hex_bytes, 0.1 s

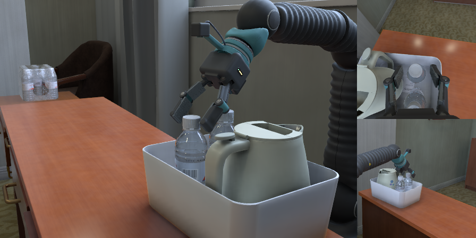R 23 165 666, -54 71 -46, -65 0 76, 64. Camera 335, 0 24 97, 100 0 0

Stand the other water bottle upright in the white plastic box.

83C8017AB800800800553
